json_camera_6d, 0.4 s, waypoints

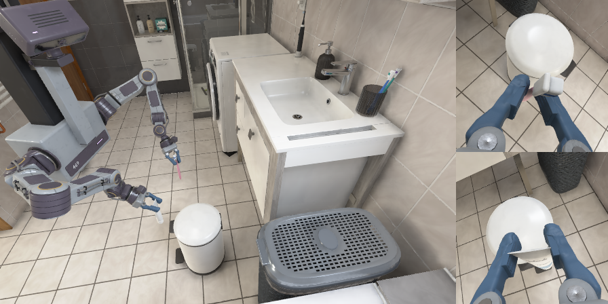R -294 219 936, 79 47 39, -1 65 -76, 25. L -264 50 1158, 48 88 0, -78 43 -45, 6. Base. Camera 1387, -4 -76 -65
{"right": {"position": [-0.294, 0.219, 0.936], "rotation": [0.609, -0.600, -0.519, -0.008, 0.649, -0.761], "gripper": 0.025}, "left": {"position": [-0.264, 0.050, 1.158], "rotation": [0.398, -0.216, -0.891, -0.782, 0.429, -0.453], "gripper": 0.006}, "base": [0.000, 0.000, 0.000]}

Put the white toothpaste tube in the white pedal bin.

{"right": {"position": [-0.356, 0.328, 1.018], "rotation": [0.617, -0.635, -0.465, 0.088, 0.643, -0.761], "gripper": 0.000}, "left": {"position": [-0.292, 0.126, 1.263], "rotation": [0.251, -0.094, -0.964, -0.923, 0.277, -0.267], "gripper": 0.000}, "base": [0.000, 0.000, 0.000]}
